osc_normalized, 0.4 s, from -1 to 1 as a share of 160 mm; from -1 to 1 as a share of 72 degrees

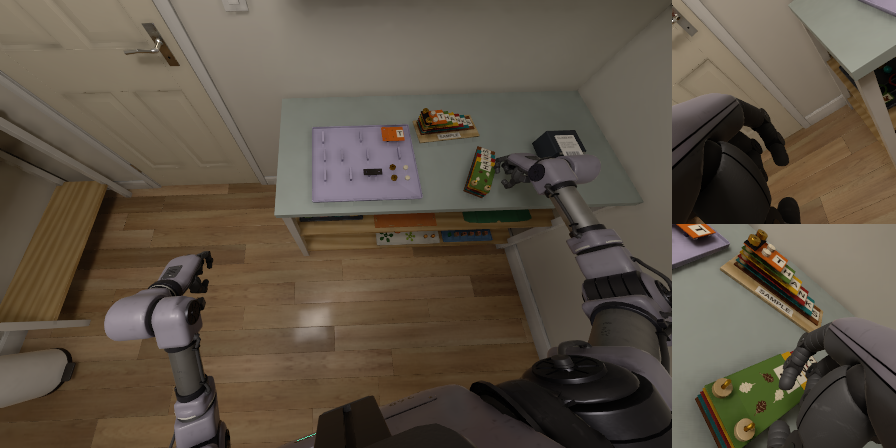R 457 -689 116, 0 0 -100, 97 -22 0, 15, tips 16 26 108, 23 67 110, 5 43 74, -11 40 66, -27 37 59. L 410 299 146, 0 0 -100, -99 15 0, 15, tips 15 -25 109, 23 -67 109, 5 -43 74, -11 -40 66, -27 -38 59. Base. Head -17 69. Camera 213 -16 784, 35 -11 -93, -29 -96 0

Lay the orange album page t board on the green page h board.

[0.000, -0.004, 0.003, 0.000, 0.000, 0.000, 0.69, 0.000, 0.000, 0.000, 0.000, 0.000, 0.000, 0.000, 0.000, 0.000, 0.000, 0.000, 0.000, 0.000, 0.000, 0.000, 0.000, 0.000, 0.000, 0.000, 0.000, 0.000, 0.68, 0.000, 0.000, 0.000, 0.000, 0.000, 0.000, 0.000, 0.000, 0.000, 0.000, 0.000, 0.000, 0.000, 0.000, 0.000, 0.079, -0.024, 0.000, 0.000, 0.000]
